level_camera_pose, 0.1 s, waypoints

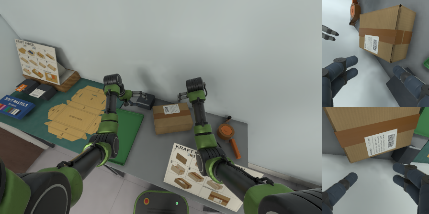R 157 701 574, -33 86 38, -94 -31 -12, 60, tips 0 -40 145, 12 38 147, -12 38 147. L -123 714 565, 78 61 10, -61 79 -8, 60, tips 0 39 146, 12 -38 147, -12 -38 146. Base. Camera 949, 0 81 59, 100 0 0
R539675393467586538406469488060t500500500i500500500m500500500 L469679391578561510439579492060t500500500i500500500m500500500 B500500500

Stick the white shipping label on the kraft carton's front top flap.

R544672393467586538406469487061 B500499500
